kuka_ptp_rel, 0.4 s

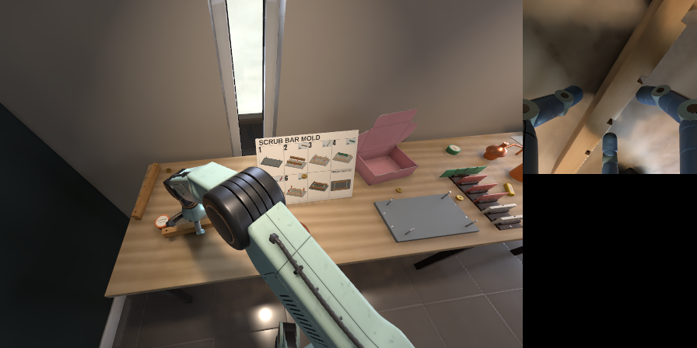R joints -52 59 67 -8 50 35, 362 508 30, 0 -1 -100, 92 39 0, 65, tips 0 -41 147, 35 20 146, -35 20 146. Torso joints 280. Base. Head 8 50. Camera 49 221 746, 64 9 -77, 14 -99 0

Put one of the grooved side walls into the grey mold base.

PTP_REL {A1 0.01, A2 0.13, A3 -0.13, A4 0.00, A5 0.01, A6 -0.01}
GRIP(44.6)
SET_thumb({thumb_x 0.0, thumb_y 13.6, thumb_z 0.5})
SET_index({index_x -10.4, index_y -6.1, index_z -0.1})
SET_middle({middle_x 9.8, middle_y -5.4, middle_z -0.1})
